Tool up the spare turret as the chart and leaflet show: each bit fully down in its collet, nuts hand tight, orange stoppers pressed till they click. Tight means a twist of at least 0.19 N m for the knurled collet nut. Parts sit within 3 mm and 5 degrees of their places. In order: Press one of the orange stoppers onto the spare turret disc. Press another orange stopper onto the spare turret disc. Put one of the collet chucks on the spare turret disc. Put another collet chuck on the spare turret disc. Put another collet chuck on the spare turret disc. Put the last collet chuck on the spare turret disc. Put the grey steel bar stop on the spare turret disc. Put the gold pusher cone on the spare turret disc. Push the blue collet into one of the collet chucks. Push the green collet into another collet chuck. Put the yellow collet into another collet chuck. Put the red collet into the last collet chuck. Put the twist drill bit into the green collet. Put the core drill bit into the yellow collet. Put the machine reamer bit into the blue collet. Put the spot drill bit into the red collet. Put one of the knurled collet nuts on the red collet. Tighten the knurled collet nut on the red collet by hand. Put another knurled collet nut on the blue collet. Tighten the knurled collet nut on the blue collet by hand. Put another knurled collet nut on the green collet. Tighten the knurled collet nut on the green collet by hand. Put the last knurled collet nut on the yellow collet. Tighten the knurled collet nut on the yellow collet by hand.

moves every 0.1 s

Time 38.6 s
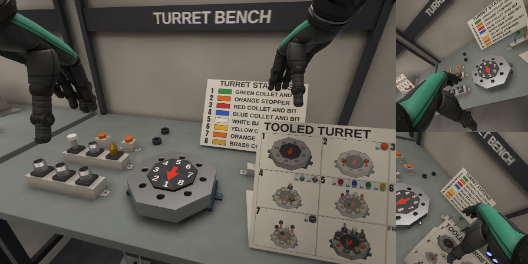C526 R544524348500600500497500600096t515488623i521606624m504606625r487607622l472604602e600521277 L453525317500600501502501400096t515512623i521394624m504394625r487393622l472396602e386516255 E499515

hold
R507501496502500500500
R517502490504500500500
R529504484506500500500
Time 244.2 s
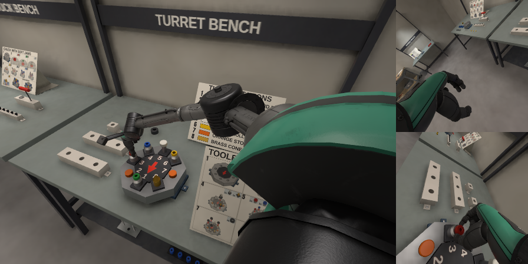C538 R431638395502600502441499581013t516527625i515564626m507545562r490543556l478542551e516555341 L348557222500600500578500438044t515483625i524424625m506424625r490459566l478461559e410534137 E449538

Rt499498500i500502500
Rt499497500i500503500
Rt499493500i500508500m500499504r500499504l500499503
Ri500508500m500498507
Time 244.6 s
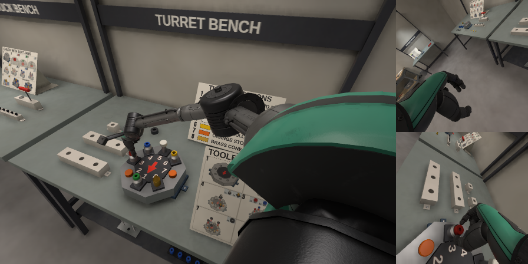C538 R431638395502600502441499581020t515522625i516570626m507544564r490542558l478541552e516555341 L348557222500600500578500438044t515483625i524424625m506424625r490459566l478461559e410534137 E449538

Rt500496500m500499508r500498507l501498506
Rm499499507r500500504l501499503
Rm499500505r500501503l500500502
Rr500500502l500500502
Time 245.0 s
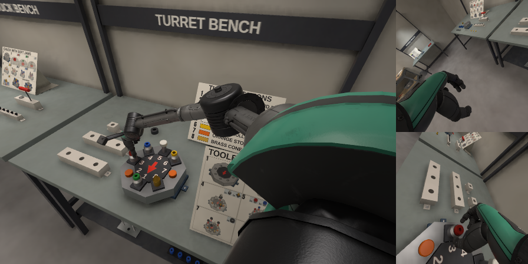C538 R431638395502600502441499581024t515519625i516574626m506543573r490542563l478540556e516555341 L348557222500600500578500438044t515483625i524424625m506424625r490459566l478461559e410534137 E449538

R501491499
R503476499500498500500m500500501
R511464500500497500500r500499501l500500502e525479509
R525459499500496500500r500499501e537475511
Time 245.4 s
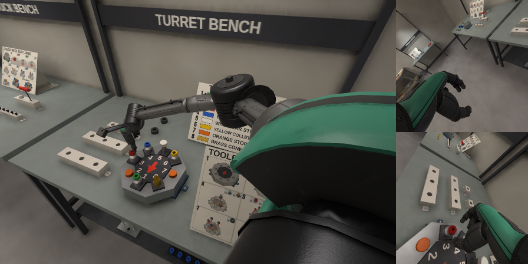C538 R434628394501600503439499579024t515519625i516574626m506543574r490541565l478539559e521551344 L348557222500600500578500438044t515483625i524424625m506424625r490459566l478461559e410534137 E449538

R537463497499492500500r500499501
R543469496499486500500r500500501l501500501
R547475496499483500500
R551479495499483500500
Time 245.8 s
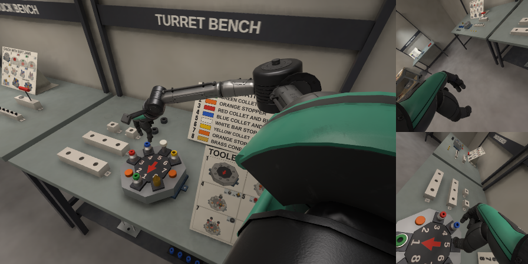C538 R449616393501600503427498568024t515519625i516574626m506543574r490540566l479539560e542543345 L348556222500600500578500438044t515483625i524424625m506424625r490459566l478461559e410534137 E449538

R554482494498484500500
R555484494498484500500
R556488495499485500500
R556492495499485500500
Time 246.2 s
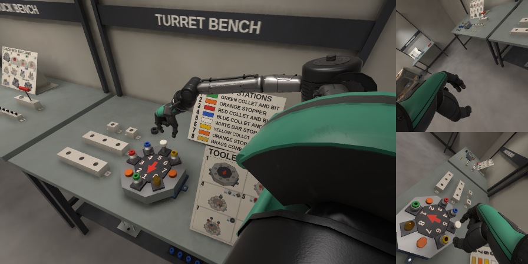C538 R474609390500600503412499548024t515519625i516574626m506543574r490541566l479539560e564539339 L348556222500600500578500438044t515483625i524424625m506424625r490459566l478461559e410534137 E449538

R557497495498485499500
R557501495498485499500
R557506495499485500500
R557510495499486500500
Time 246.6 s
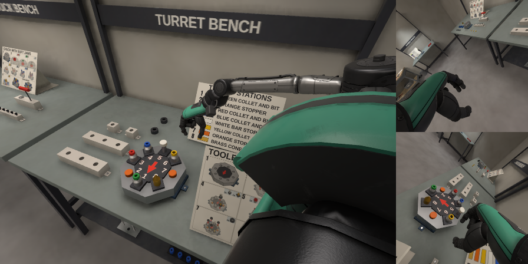C538 R498610388500600502404499529024t515519625i516574626m506543574r490541566l479539560e579536330 L348556222500600500578500438044t515483625i524424625m506424625r490459566l478461559e410534137 E449538

R556514495499486500500e521500482 Le500499500
R555517495499485500500
R553520495499484500500
R551522495499483499500
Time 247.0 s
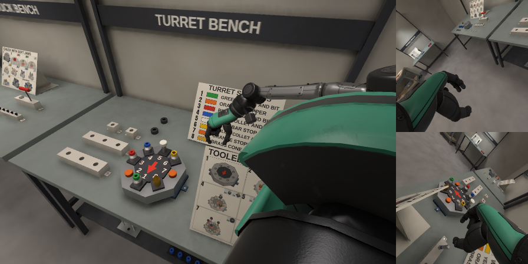C538 R520618386499600501400499507024t515519625i516574626m506543574r490541566l479539560e586537323 L348556222500600500578500438044t515483625i524424625m506424625r490459566l478461559e410534137 E449538

R548522496499484499500
R545523496499487499500
R538523496499491500500
R527521497500495500500
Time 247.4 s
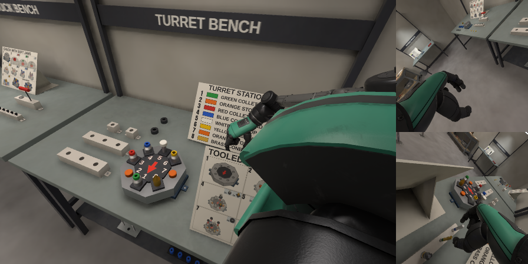C538 R537627384499600500400499491024t515519625i516574626m506543574r490541566l479539560e587538323 L348556222500600500578500438044t515483625i524424625m506424625r490459566l478461559e410534137 E449538

R516516499500497499500
R507508500500499499500
hold
hold
hold
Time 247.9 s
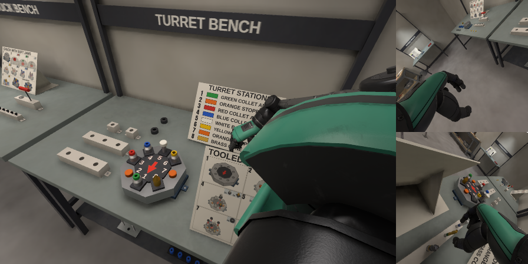C538 R540630384500600500401500490024t515519625i516574626m506543574r490541566l479539560e586538324 L348556222500600500578500438044t515483625i524424625m506424625r490459566l478461559e410534137 E449538

hold
R499509501t500502500i500498500
R498517502500500501500t500507499i500494499m500500499r500500499l500500499
R498518503t499503500i499497500m500501500r500499500l500499500
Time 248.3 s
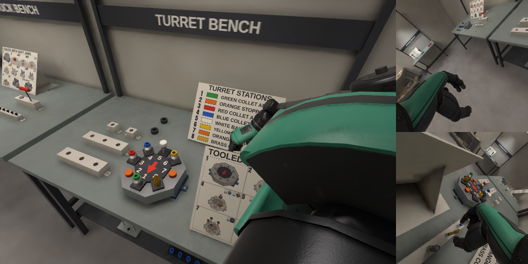C538 R540634385500600500401500490021t515521625i516572626m506543574r490541566l479539560e584539326 L348556222500600500578500438044t515483625i524424625m506424625r490459566l478461559e410534137 E449538

R499516502t500504499i500496499
R500514501t500507499i500493499m500500499r500500499l500500499
R500512500t499500500i500499500m500500501r500501500l500501500
R500507500t500498500
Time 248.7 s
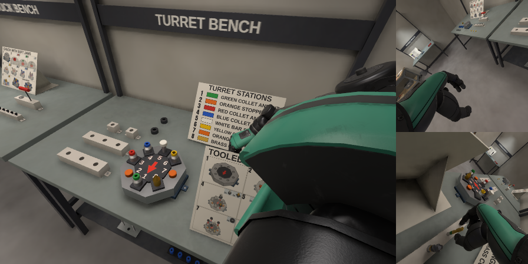C538 R539640385499600500401499490012t515528624i516566625m506543573r490540565l479539559e580540329 L348556222500600500578500438044t515483625i524424625m506424625r490459566l478461559e410534137 E449538

Rr500500501l500500501
R500500500
Ri500501500
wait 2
Rt500504501i500495500
hold
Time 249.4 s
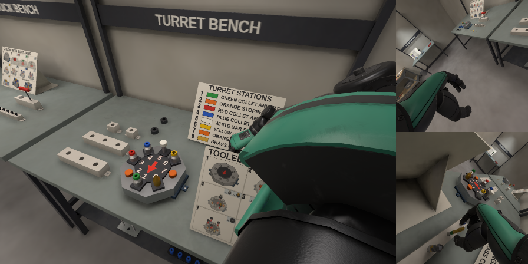C538 R539641385499600500401499490016t515525624i516568626m506544574r490540566l478539560e579540329 L348556222500600500578500438044t515483625i524424625m506424625r490459566l478461559e410534137 E449538

Rt500504500
Rt500506500i500495500
Ri500495500
Rt500504500i500495500
